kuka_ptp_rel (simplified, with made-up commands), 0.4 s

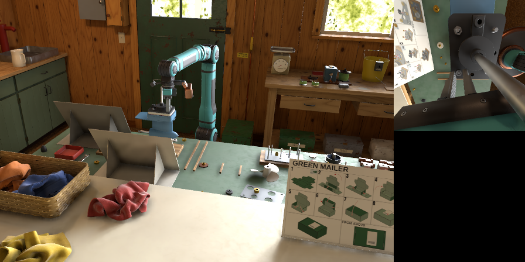R joints 12 -4 96 0 87 -114, 604 -117 284, 1 0 -100, -98 -21 -1, 17. Base. Camera 2325 427 967, -89 -20 -41, -22 97 2

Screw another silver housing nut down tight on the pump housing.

PTP_REL {A1 -0.16, A2 0.19, A3 -0.19, A4 -0.23, A5 0.07, A6 21.61}
GRIP(7.0)
